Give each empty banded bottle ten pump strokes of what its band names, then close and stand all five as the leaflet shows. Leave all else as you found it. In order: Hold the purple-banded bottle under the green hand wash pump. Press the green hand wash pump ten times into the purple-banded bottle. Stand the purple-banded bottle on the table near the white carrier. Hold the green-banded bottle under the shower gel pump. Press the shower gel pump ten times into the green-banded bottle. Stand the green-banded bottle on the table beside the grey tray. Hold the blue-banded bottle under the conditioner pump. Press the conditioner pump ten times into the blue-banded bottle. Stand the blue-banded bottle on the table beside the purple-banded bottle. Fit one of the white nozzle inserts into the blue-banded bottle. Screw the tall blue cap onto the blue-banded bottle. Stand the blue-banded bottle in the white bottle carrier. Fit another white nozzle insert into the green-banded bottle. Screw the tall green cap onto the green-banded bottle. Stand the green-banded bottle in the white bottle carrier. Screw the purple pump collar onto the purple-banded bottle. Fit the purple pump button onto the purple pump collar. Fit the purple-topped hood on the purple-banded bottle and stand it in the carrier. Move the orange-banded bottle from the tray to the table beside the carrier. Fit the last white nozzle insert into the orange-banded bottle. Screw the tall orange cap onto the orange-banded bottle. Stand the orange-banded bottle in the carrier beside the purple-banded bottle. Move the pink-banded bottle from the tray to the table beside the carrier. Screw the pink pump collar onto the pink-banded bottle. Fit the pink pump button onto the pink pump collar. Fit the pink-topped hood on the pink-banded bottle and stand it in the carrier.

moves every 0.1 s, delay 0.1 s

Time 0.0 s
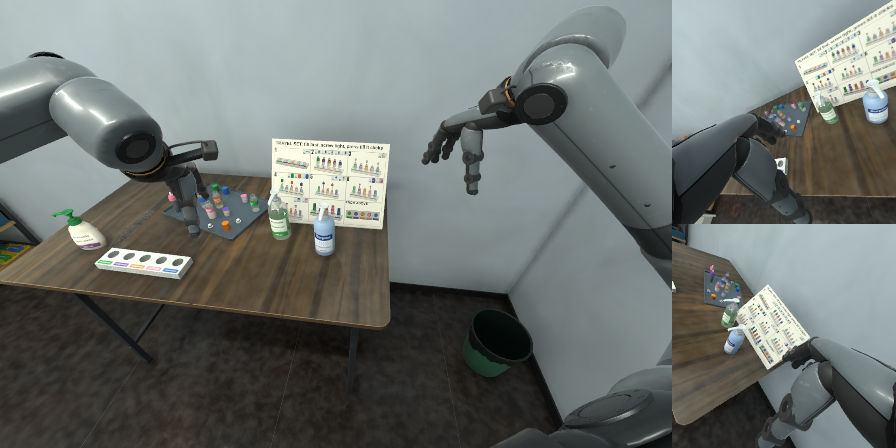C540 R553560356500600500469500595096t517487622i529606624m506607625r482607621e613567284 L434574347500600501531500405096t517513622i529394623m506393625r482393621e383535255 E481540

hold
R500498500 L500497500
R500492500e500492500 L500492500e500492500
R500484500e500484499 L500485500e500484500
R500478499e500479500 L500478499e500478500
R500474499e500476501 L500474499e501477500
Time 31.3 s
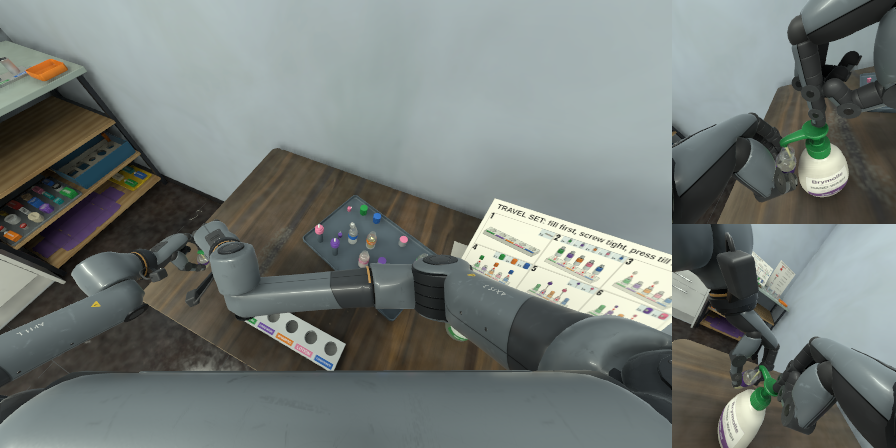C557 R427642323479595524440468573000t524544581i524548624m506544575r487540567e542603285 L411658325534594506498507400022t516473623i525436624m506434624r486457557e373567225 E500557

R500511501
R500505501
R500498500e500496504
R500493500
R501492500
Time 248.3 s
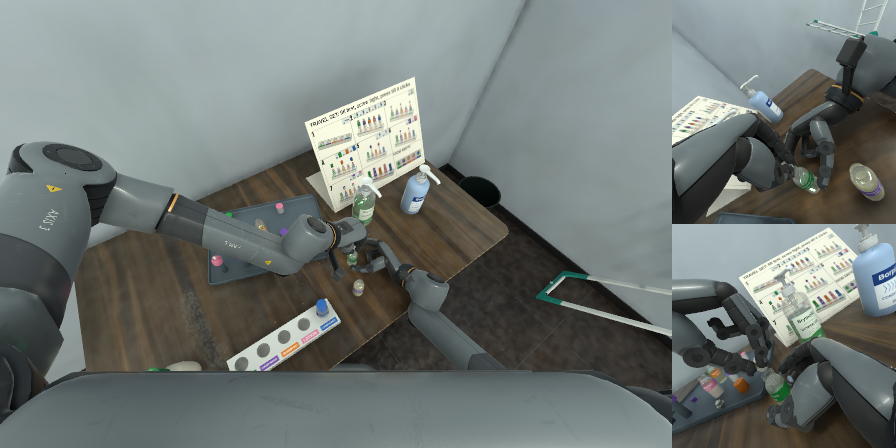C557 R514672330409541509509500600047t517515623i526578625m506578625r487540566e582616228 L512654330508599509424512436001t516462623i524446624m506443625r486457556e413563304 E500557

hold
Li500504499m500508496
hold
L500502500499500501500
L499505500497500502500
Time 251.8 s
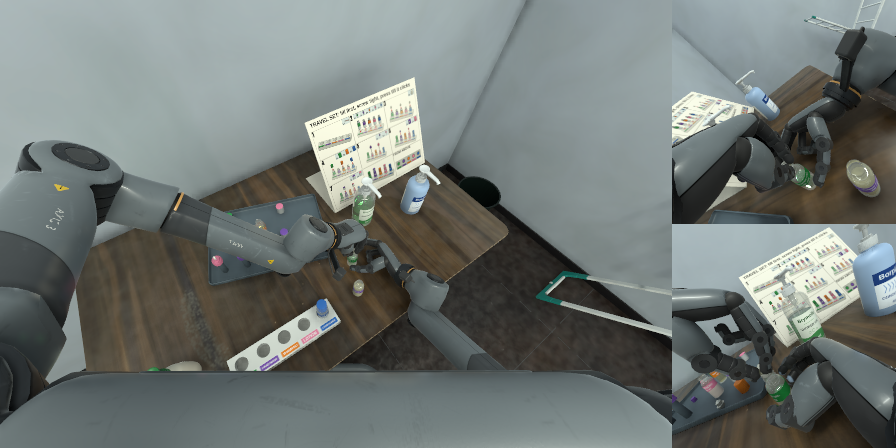C557 R514672330409541509509500600047t517515623i526578625m506578625r487540566e582616228 L512657330506600506424509436001t517462623i524446624m506443624r486457556e415563305 E500557

hold
hold
hold
hold
hold
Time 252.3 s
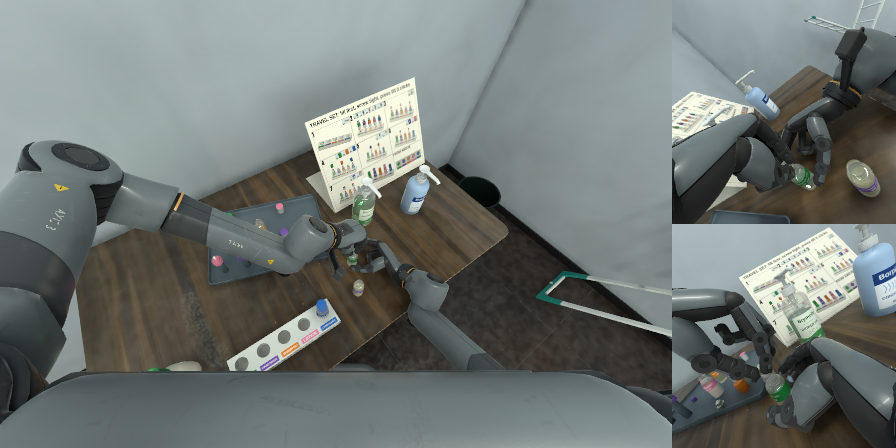C557 R514672330409541509509500600047t517515623i526578625m506578625r487540566e582616228 L512657330506600506424509436001t517462623i524446624m506443624r486457556e415563305 E500557

hold
hold
hold
hold
hold
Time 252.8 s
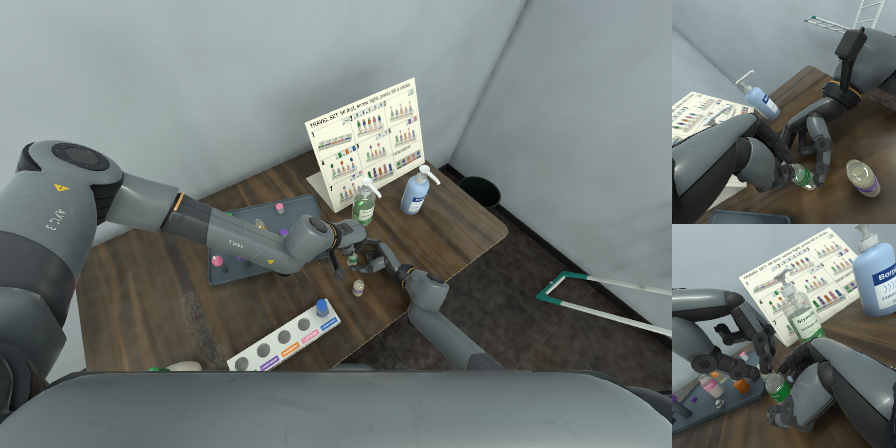C557 R514672330409541509509500600047t517515623i526578625m506578625r487540566e582616228 L512657330506600506424509436001t517462623i524446624m506443624r486457556e415563305 E500557

hold
hold
hold
hold
hold
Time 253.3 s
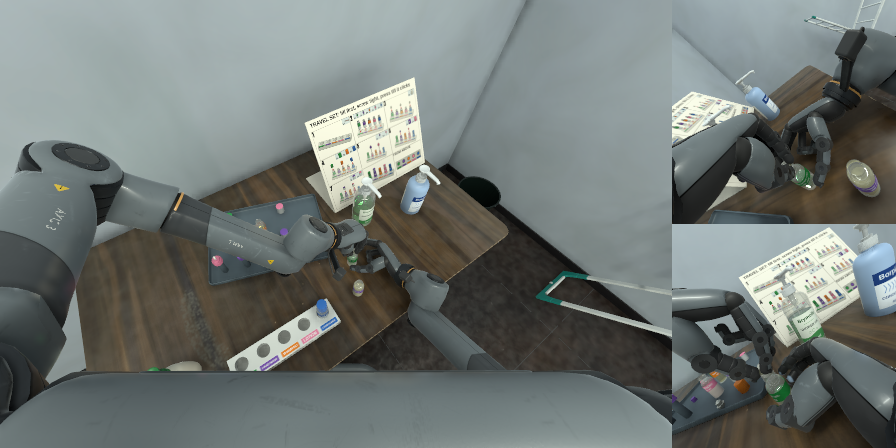C557 R514672330409541509509500600047t517515623i526578625m506578625r487540566e582616228 L512657330506600506424509436001t517462623i524446624m506443624r486457556e415563305 E500557

hold
hold
hold
hold
hold
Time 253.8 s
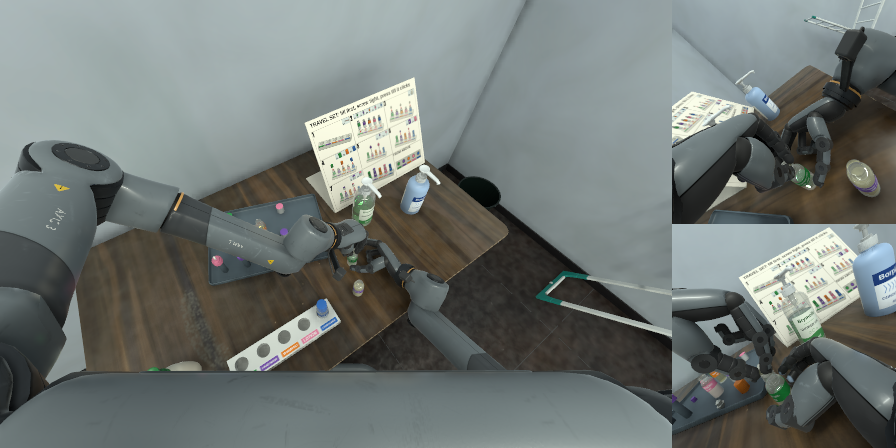C557 R514672330409541509509500600047t517515623i526578625m506578625r487540566e582616228 L512657330506600506424509436001t517462623i524446624m506443624r486457556e415563305 E500557

hold
hold
hold
hold
hold
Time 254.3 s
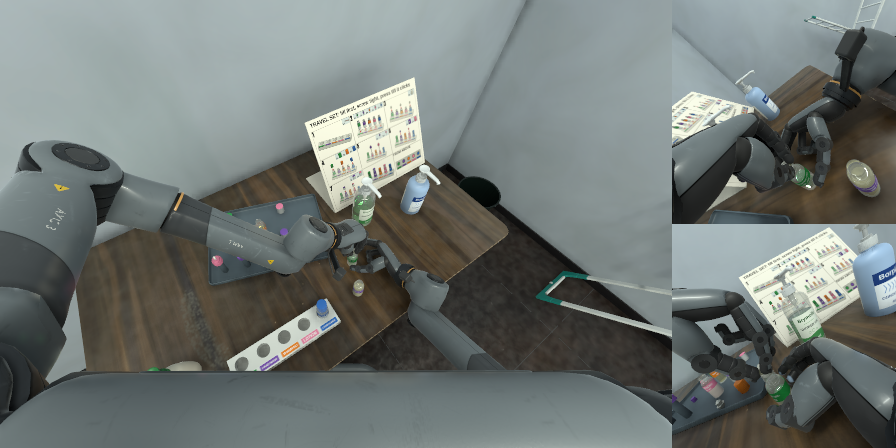C557 R514672330409541509509500600047t517515623i526578625m506578625r487540566e582616228 L512657330506600506424509436001t517462623i524446624m506443624r486457556e415563305 E500557

hold
hold
hold
hold
hold
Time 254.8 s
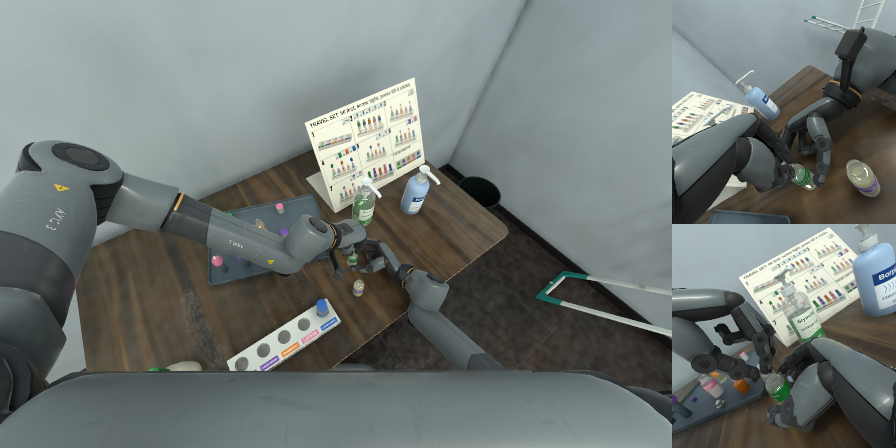C557 R514672330409541509509500600047t517515623i526578625m506578625r487540566e582616228 L512657330506600506424509436001t517462623i524446624m506443624r486457556e415563305 E500557

hold
hold
hold
hold
hold
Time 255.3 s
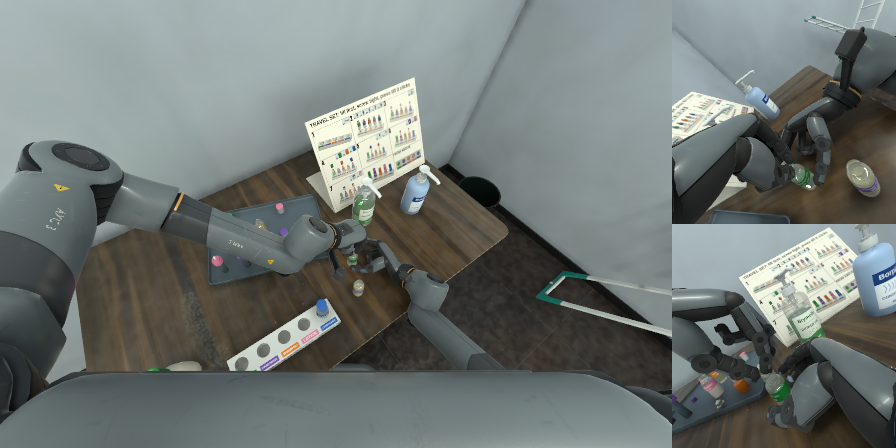C557 R514672330409541509509500600047t517515623i526578625m506578625r487540566e582616228 L512657330506600506424509436001t517462623i524446624m506443624r486457556e415563305 E500557

hold
hold
hold
hold
hold
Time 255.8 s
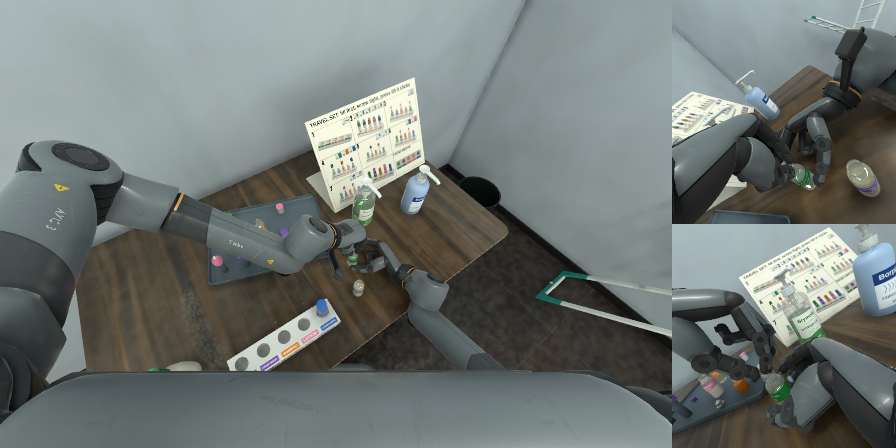C557 R514672330409541509509500600047t517515623i526578625m506578625r487540566e582616228 L512657330506600506424509436001t517462623i524446624m506443624r486457556e415563305 E500557

hold
hold
hold
Lt502490497m500507497
hold
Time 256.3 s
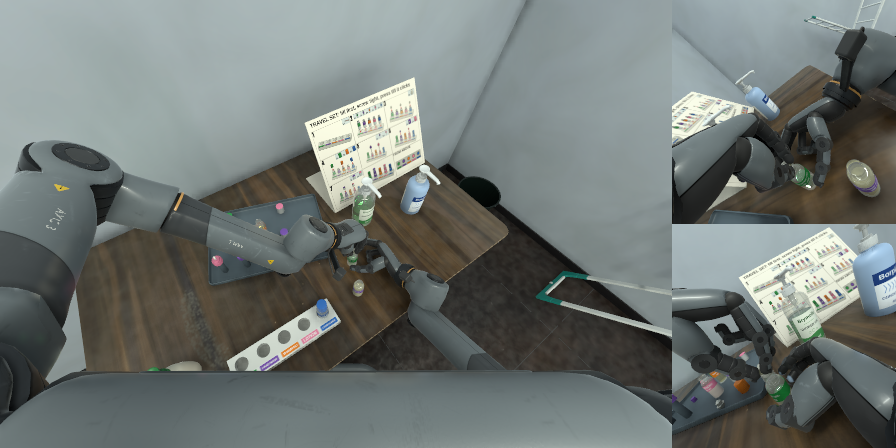C557 R514672330409541509509500600047t517515623i526578625m506578625r487540566e582616228 L512657330506600506424509436001t517462623i524446624m506443624r486457556e415563305 E500557

hold
hold
hold
hold
hold
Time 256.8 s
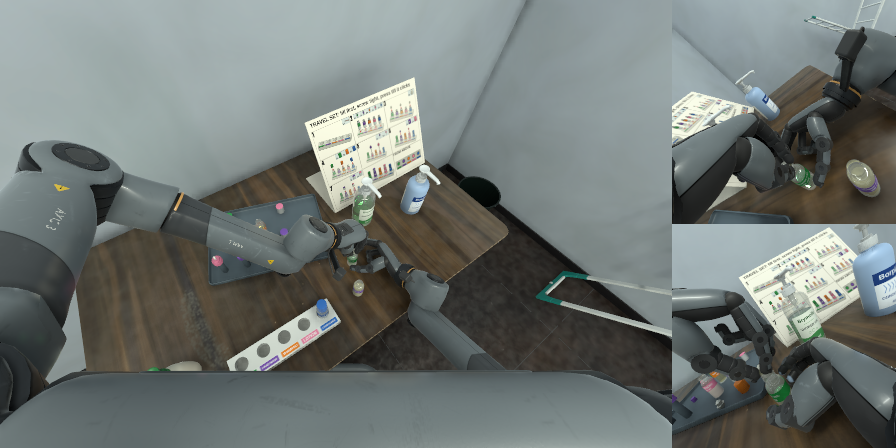C557 R514672330409541509509500600047t517515623i526578625m506578625r487540566e582616228 L512657330506600506424509436001t517463623i524446624m506443624r486457556e415563305 E500557

hold
hold
hold
hold
hold
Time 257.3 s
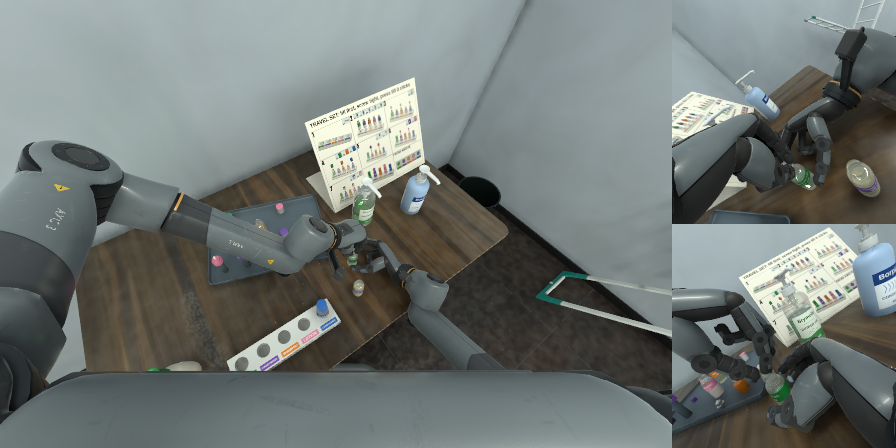C557 R514672330409541509509500600047t517515623i526578625m506578625r487540566e582616228 L512657330506600506424509436001t517463623i524446624m506443624r486457556e415563305 E500557

hold
hold
hold
hold
hold
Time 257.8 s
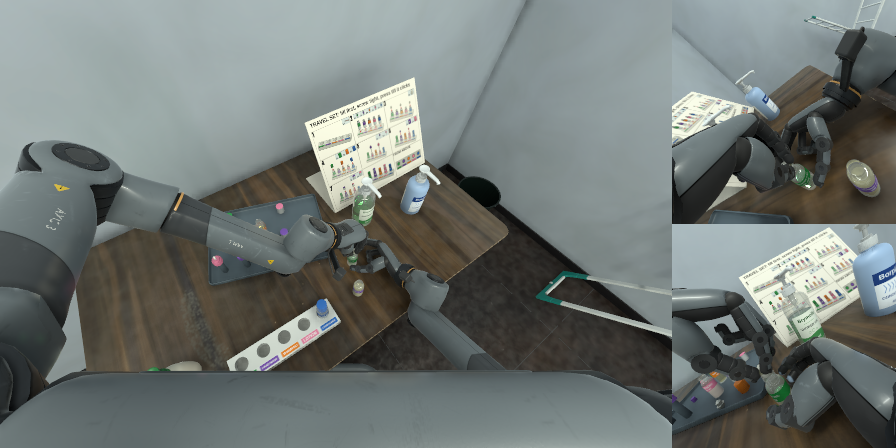C557 R514672330409541509509500600047t517515623i526578625m506578625r487540566e582616228 L512657330506600506424509436001t517463623i524446624m506443624r486457556e415563305 E500557

L500494500500501500500
L500487500500504500500
L499482500500516500500
L498479500500528500500
L499479501499532500500m500507496
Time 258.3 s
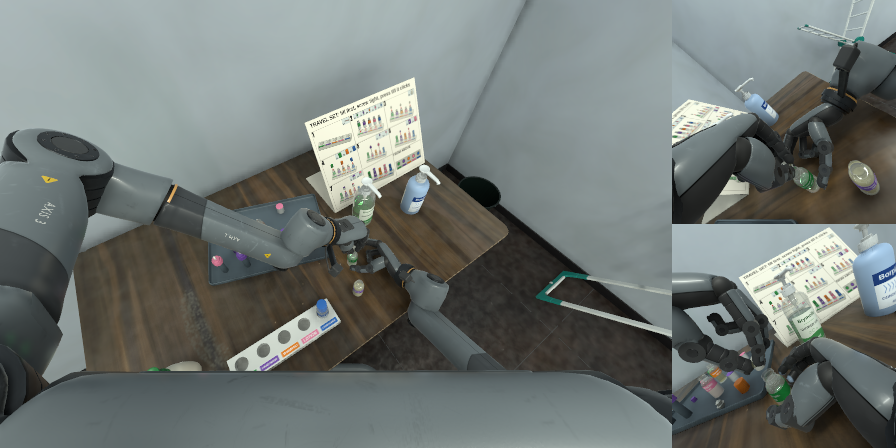C557 R514672330409541509509500600047t517515623i526578625m506578625r487540566e582616228 L511652330507600506417509445001t517463623i524446624m506443624r486457556e414557305 E500557

L499484501499530500500t501488496m500508496
L499496501500526500500t501486496i499506498m500509496
L499509501500521500500t501485495
L499516500499514500500i499507497
L500516500499507500500m500510495
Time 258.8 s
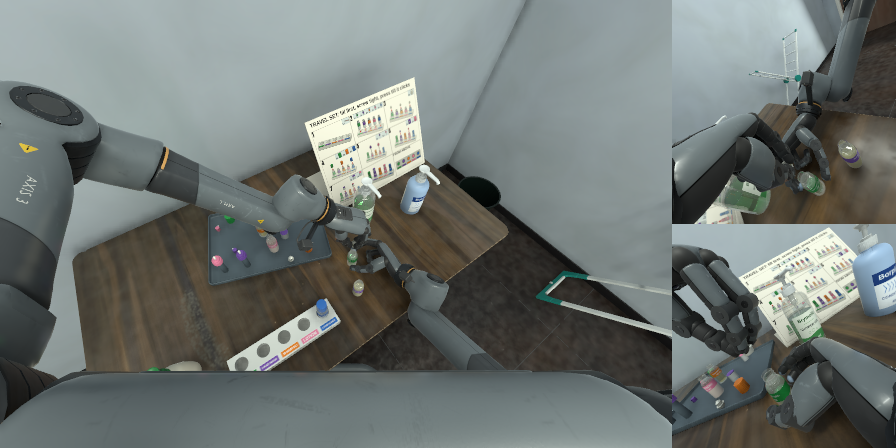C557 R513672330409541509509500600047t517515623i526578625m506578625r487540566e581616228 L511648330509600502401509494001t517462624i524446624m506443625r486457556e418547308 E500557

L500514500
L500511500t501491497i500505498m500508496
L500507499
hold
L500500500t501490497
